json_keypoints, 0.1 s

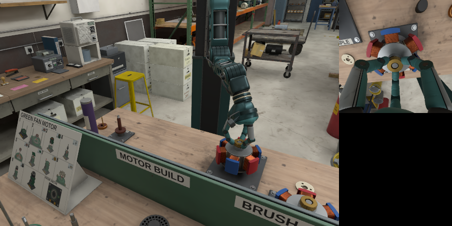R 513 106 897, 0 1 -100, -86 -51 0, 31, tips 0 -24 152, 20 11 152, -21 12 151. Base. Camera 1219 -12 1383, -87 -17 -47, -17 98 -3
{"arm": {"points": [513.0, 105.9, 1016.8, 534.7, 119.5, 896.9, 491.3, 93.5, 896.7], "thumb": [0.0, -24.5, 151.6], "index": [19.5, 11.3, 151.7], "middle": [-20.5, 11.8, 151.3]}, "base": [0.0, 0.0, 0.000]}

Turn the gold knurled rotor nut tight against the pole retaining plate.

{"arm": {"points": [513.8, 106.2, 1017.8, 529.7, 115.5, 897.8, 498.3, 98.1, 897.7], "thumb": [0.0, 7.5, 132.6], "index": [-18.1, -10.5, 121.8], "middle": [17.5, -8.2, 123.3]}, "base": [0.2, 0.0, 0.000]}
